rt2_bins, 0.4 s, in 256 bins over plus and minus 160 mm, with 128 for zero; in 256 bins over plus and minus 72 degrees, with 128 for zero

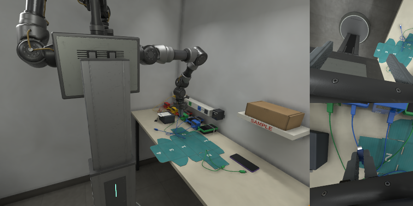R 221 -643 138, 8 -23 -97, -93 -37 0, 11. L 260 -59 639, 0 0 -100, 0 -100 0, 110. Base. Camera -791 100 653, 85 -41 -32, -43 -90 3

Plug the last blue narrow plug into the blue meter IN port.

0 121 111 101 125 127 114 255 128 128 128 128 128 128 0 128 128 128
